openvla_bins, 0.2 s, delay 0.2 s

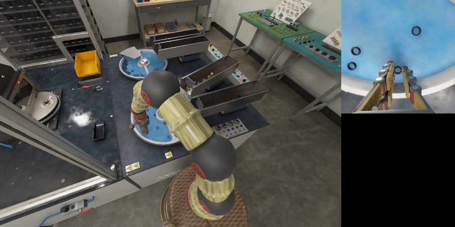R -184 130 988, 0 58 81, 76 53 -38, 17. Base. Camera 902, 0 -58 -81

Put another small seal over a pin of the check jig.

128 122 121 128 128 128 23 128 128 128
